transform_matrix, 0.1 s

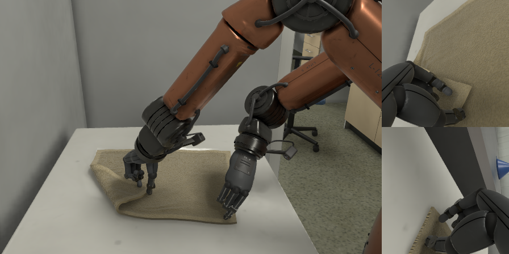R 312 369 869, 25 24 -94, -70 71 0, 14, tips 12 20 105, 13 58 105, 5 37 63, -9 34 56. L 469 480 872, -1 0 -100, -98 -19 1, 13, tips 12 -21 105, 13 -58 106, 5 -37 63, -9 -34 56. Camera -137 727 1289, 79 -47 -39, -52 -86 0
right matrix: -0.670 -0.701 0.245 0.312 -0.658 0.714 0.239 0.369 -0.343 -0.001 -0.939 0.869; gripper: 0.014; thumb: 0.012 0.020 0.105; index: 0.013 0.058 0.105; middle: 0.005 0.037 0.063; ring: -0.009 0.034 0.056
left matrix: 0.193 -0.981 -0.005 0.469 -0.981 -0.193 0.000 0.480 -0.001 0.005 -1.000 0.872; gripper: 0.013; thumb: 0.012 -0.021 0.105; index: 0.013 -0.058 0.106; middle: 0.005 -0.037 0.063; ring: -0.009 -0.034 0.056

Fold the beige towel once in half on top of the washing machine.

right matrix: -0.670 -0.701 0.246 0.312 -0.658 0.713 0.240 0.370 -0.343 -0.001 -0.939 0.865; thumb: 0.012 0.021 0.105; index: 0.012 0.057 0.105
left matrix: 0.193 -0.981 -0.005 0.470 -0.981 -0.193 -0.001 0.480 0.000 0.005 -1.000 0.869; index: 0.012 -0.058 0.106
